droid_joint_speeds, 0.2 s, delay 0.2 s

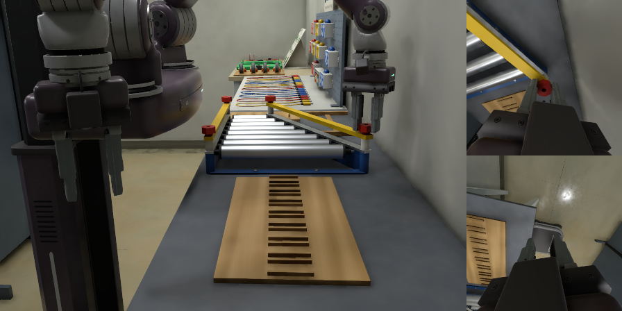R joints 81 -3 36 121 0 26 -14, 102 -445 147, 0 0 -100, -92 -40 0, 40. L joints -19 37 25 73 0 45 79, 506 37 107, 0 0 -100, 86 -50 0, 29. Torso joints 704. Base. Camera 315 -929 325, -9 95 -28, 100 9 -3

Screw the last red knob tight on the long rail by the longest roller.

[0.00, 0.00, 0.00, 0.00, 0.00, 0.00, 0.00, 0.57, 0.00, 0.00, 0.00, 0.00, 0.00, 0.00, -1.85, 1.00, 0.000, 0.000, 0.000, 0.00]
